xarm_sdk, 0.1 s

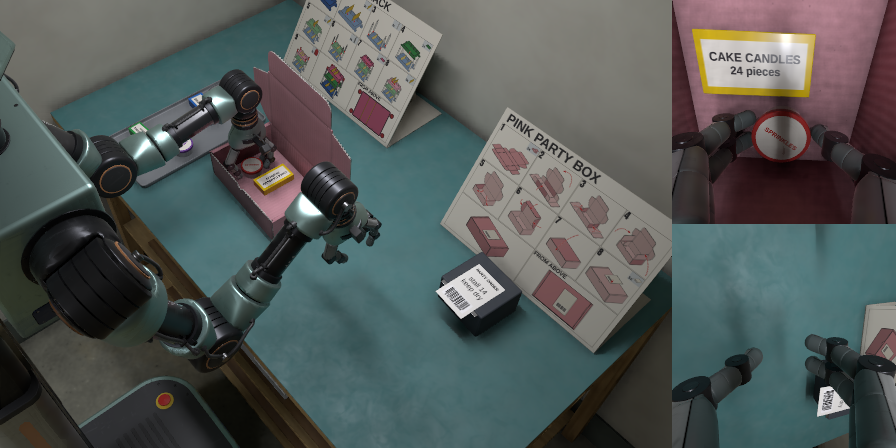R 524 -207 167, 29 5 -96, 96 -1 29, 40, tips 0 -29 145, 12 28 146, -12 28 146. L 562 205 20, 0 0 -100, -100 5 0, 52, tips 0 34 146, 12 -34 147, -12 -35 147. Base. Camera -4 -785 1231, 40 47 -79, 77 -64 0
right.set_servo_cartesian([523.6, -207.1, 166.8, 163.0, -2.8, 90.1])
right.set_gripper_position(268)
right.move_thumb(0.0, -29.1, 145.4)
right.move_index(11.5, 27.6, 146.4)
right.move_middle(-11.5, 27.9, 146.2)
left.set_servo_cartesian([561.5, 204.6, 20.5, -179.8, 0.1, -92.7])
left.set_gripper_position(352)
left.move_thumb(0.0, 34.5, 145.6)
left.move_index(11.5, -34.4, 146.6)
left.move_middle(-11.5, -35.2, 146.7)
base.move(0.0, 0.0, 0.0)

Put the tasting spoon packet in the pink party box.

right.set_servo_cartesian([523.6, -207.0, 166.8, 163.0, -2.8, 90.1])
right.set_gripper_position(273)
right.move_thumb(0.0, -29.4, 145.4)
right.move_middle(-11.5, 27.8, 146.3)
left.set_servo_cartesian([561.2, 204.5, 27.4, -179.5, 0.1, -92.7])
left.set_gripper_position(358)
left.move_thumb(0.0, 34.7, 145.6)
left.move_index(11.5, -35.1, 146.6)
left.move_middle(-11.5, -34.9, 146.7)
base.move(-0.1, 0.0, 0.0)
